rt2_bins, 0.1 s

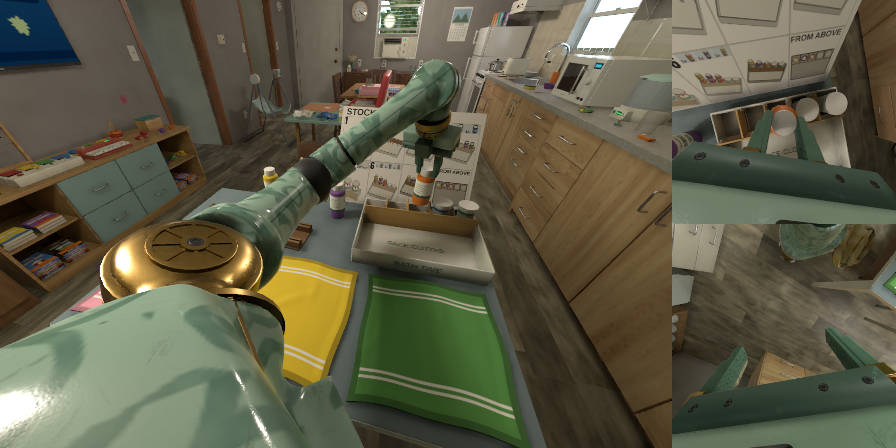R 400 -286 238, 0 0 -100, 0 100 0, 110. L 606 460 174, 36 15 -92, 40 -92 1, 31. Base. Head 62 38. Camera 141 76 434, 37 70 -61, 88 -47 0

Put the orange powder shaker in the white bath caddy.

0 128 128 128 128 128 128 0 128 128 126 128 128 128 209 128 128 128 128 128
